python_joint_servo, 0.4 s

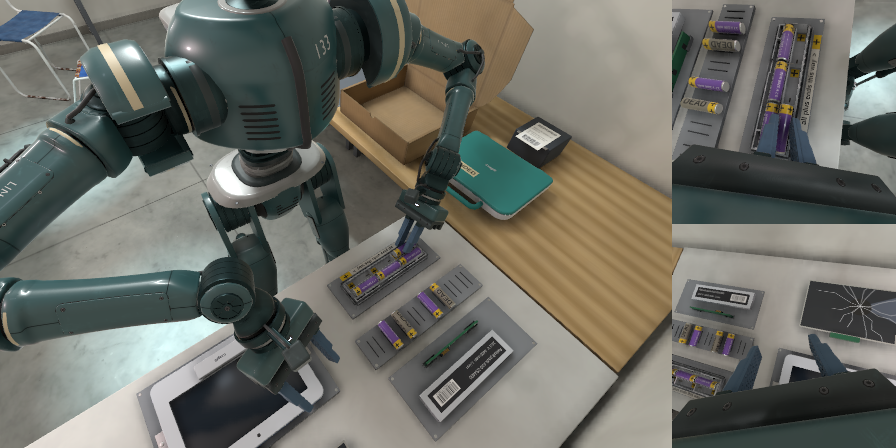R joints 86 62 -100 128 -127 57 53, 455 -180 180, 52 23 -82, 42 -91 1, 66. L joints 4 67 -45 129 -122 44 -46, 296 168 38, 20 -54 -82, -97 0 -24, 17. Torso joints 442. Base. Camera 564 -229 722, -48 35 -80, 58 82 1
right.servo_j([1.505, 1.079, -1.745, 2.234, -2.224, 0.992, 0.920])
right.gripper.move(0.066)
left.servo_j([0.070, 1.166, -0.777, 2.259, -2.125, 0.773, -0.804])
left.gripper.move(0.017)
torso.move(0.442)
base.move(0.000, 0.000, 0.000)

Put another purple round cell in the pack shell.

left.servo_j([0.067, 1.162, -0.777, 2.260, -2.136, 0.774, -0.794])
left.gripper.move(0.032)
